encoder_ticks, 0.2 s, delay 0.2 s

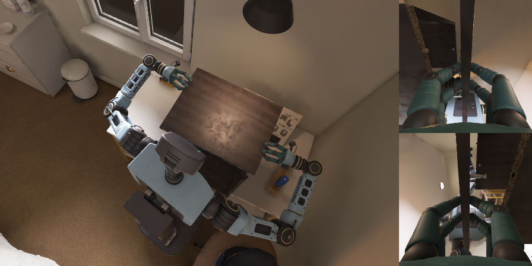R joints 38 61 -26 90 157 -92 105, 420 -213 1389, -27 96 1, -1 0 -100, 7, tips 18 -12 131, 19 11 130, -19 12 131, -19 -12 131. L joints 19 55 3 94 143 -83 113, 461 258 1388, 10 -100 0, 0 0 100, 7, tips 19 12 131, 19 -11 130, -19 -11 131, -19 12 131. Torso joints 933. Base. Camera -126 -163 2448, 36 19 -91, 62 -78 8
2481,2737,1751,3077,3840,999,3246,7,18,-12,131,19,11,130,-19,12,131,-19,-12,131,2266,2676,2078,3112,3674,1098,3339,7,19,12,131,19,-11,130,-19,-11,131,-19,12,131,933,0,0,2048

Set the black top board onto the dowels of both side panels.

2421,2696,1803,3056,3789,967,3235,0,18,22,110,19,-35,79,-19,-36,73,-19,37,83,2228,2659,2076,3111,3660,1100,3299,0,19,-21,111,19,37,77,-20,37,75,-19,-37,81,934,0,0,2048
